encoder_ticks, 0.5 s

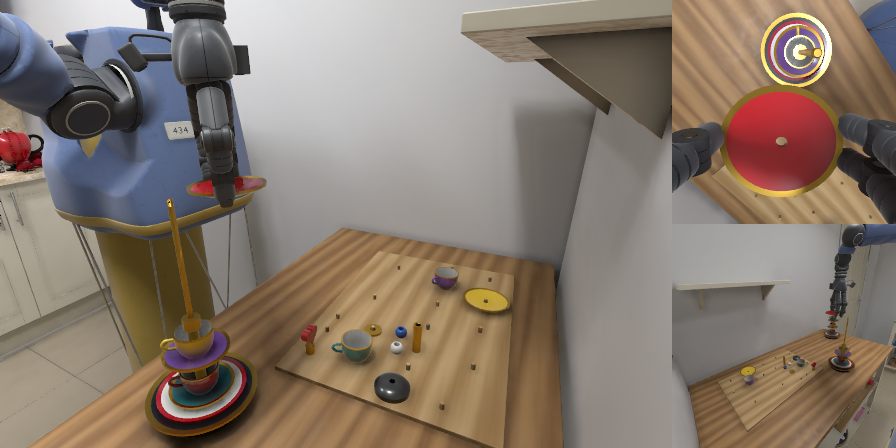R joints 143 51 -123 126 -80 30 17, 588 -312 372, 2 1 -100, -77 63 -1, 90, tips 0 -59 177, 15 51 178, -15 54 178. Torso joints 664. Base. Camera 954 -622 475, -50 79 -35, 85 53 -1
3680,2632,644,3481,1138,2393,2244,90,0,-59,177,15,51,178,-15,54,178,664,0,0,2048

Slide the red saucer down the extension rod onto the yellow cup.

3764,2698,609,3546,1097,2425,2225,75,0,-45,177,15,41,177,-15,42,178,663,0,0,2048
